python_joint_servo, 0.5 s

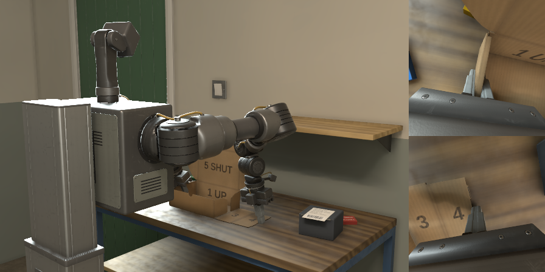R joints 94 9 -120 81 -64 -3 -18, 595 -140 14, 17 -9 -98, 1 -100 9, 0. L joints 95 33 -122 101 -49 -26 -27, 609 257 26, 46 1 -89, 0 -100 -1, 9. Torso joints 701. Base. Camera -757 -1097 598, 73 66 -17, 67 -74 -1
right.servo_j([1.642, 0.165, -2.089, 1.419, -1.116, -0.048, -0.316])
right.gripper.move(0.000)
left.servo_j([1.659, 0.575, -2.124, 1.755, -0.861, -0.449, -0.464])
left.gripper.move(0.009)
torso.move(0.701)
base.move(0.000, 0.000, 0.000)

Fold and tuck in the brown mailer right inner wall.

right.servo_j([1.654, 0.200, -2.059, 1.440, -1.093, -0.029, -0.325])
left.servo_j([1.628, 0.580, -2.133, 1.747, -0.809, -0.496, -0.495])
left.gripper.move(0.008)
torso.move(0.700)
